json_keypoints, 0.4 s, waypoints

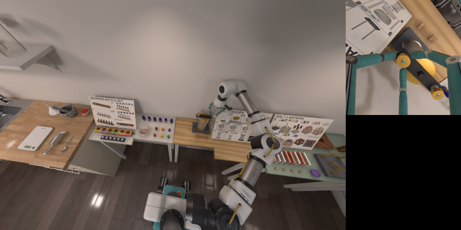R 648 -233 1103, 0 0 -100, -29 96 0, 33, tips 0 -23 199, 20 11 199, -20 11 200. Base. Camera 78 3 1874, 56 9 -82, 16 -99 -1
{"arm": {"points": [647.9, -232.5, 1222.5, 655.1, -258.3, 1102.6, 639.9, -207.7, 1102.5], "thumb": [0.0, -22.5, 198.7], "index": [19.7, 11.4, 199.2], "middle": [-20.3, 11.1, 199.5]}, "base": [0.0, 0.0, 0.000]}

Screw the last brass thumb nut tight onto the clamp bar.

{"arm": {"points": [649.9, -232.9, 1222.0, 674.9, -242.8, 1102.0, 624.6, -223.7, 1102.0], "thumb": [0.0, -23.5, 199.2], "index": [19.8, 11.2, 199.2], "middle": [-20.4, 11.4, 199.5]}, "base": [0.0, 0.4, 0.000]}
